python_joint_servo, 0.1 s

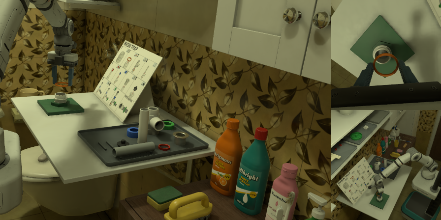R joints -63 40 80 0 60 3, 346 554 116, -1 -1 -100, 87 -50 0, 56. Torso joints 549. Base. Camera 159 -966 525, 38 87 -31, 93 -37 9
arm.servo_j([-1.093, 0.703, 1.401, 0.002, 1.048, 0.047])
arm.gripper.move(0.056)
torso.move(0.549)
base.move(0.000, 0.000, 0.000)

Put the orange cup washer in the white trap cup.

arm.servo_j([-1.107, 0.723, 1.360, 0.006, 1.065, 0.058])
arm.gripper.move(0.046)
